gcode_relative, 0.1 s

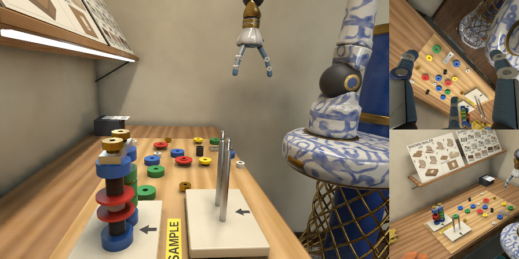R 253 -222 303, 0 0 -100, 0 100 0, 142, tips 0 -82 147, 71 41 147, -71 41 147. Base. Camera 735 527 300, -35 -91 -25, -94 35 4

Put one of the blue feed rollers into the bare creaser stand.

G91 G1 X0.2 Y-0.4 Z-0.1
M100 (base) 5.8 -19.0 0.0
